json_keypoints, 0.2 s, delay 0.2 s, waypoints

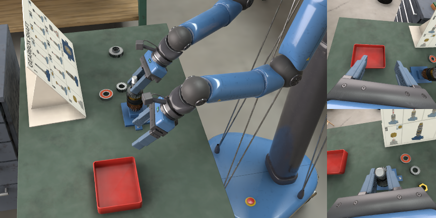R 587 62 137, 67 5 -74, 9 -100 0, 28. L 614 309 188, 66 -11 -74, -17 -99 0, 74. Base. Camera 740 1129 1155, -16 -67 -72, -98 21 3
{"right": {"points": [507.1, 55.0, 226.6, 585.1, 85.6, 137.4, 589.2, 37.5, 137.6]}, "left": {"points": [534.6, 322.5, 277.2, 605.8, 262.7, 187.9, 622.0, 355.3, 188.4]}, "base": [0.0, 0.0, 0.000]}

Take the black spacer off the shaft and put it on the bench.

{"right": {"points": [506.9, 54.9, 234.4, 585.7, 80.4, 145.5, 588.8, 42.6, 145.5]}, "left": {"points": [535.4, 323.0, 276.9, 606.7, 263.3, 187.7, 622.9, 355.8, 188.2]}, "base": [0.0, -0.1, 0.000]}
